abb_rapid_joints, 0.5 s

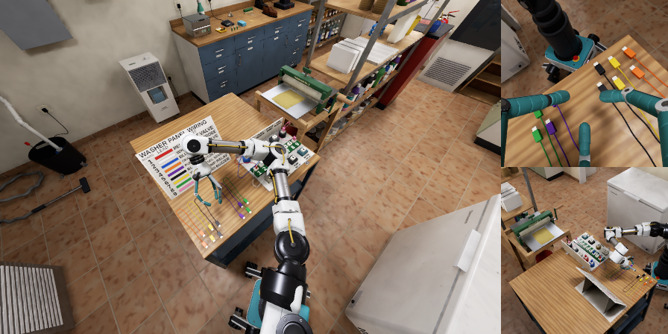R joints 98 73 -63 106 134 -115 57, 435 -325 146, -42 41 -81, 89 -1 -46, 44, tips 0 -28 200, 24 14 199, -25 15 199. Torso joints 195. Base. Head -71 56. Camera 179 -79 902, 18 -53 -83, -95 -32 0
MoveAbsJ [98.0,72.5,-63.1,106.1,134.3,-115.0,57.2], vmax, fine, tool0;
g_MoveTo 44.1;
Set_thumb [0.0,-28.3,199.8];
Set_index [24.5,14.5,199.0];
Set_middle [-24.7,14.5,199.1];
Set_torso [195.1];
Set_base [0.0,0.0,0.0];
Set_head [-71.4,55.8];

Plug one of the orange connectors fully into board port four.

MoveAbsJ [103.2,51.8,-82.2,94.6,135.7,-111.9,79.5], vmax, fine, tool0;
g_MoveTo 44.4;
Set_index [24.5,14.6,199.0];
Set_middle [-25.6,14.3,198.9];
Set_torso [194.1];
Set_base [-0.1,0.0,0.0];
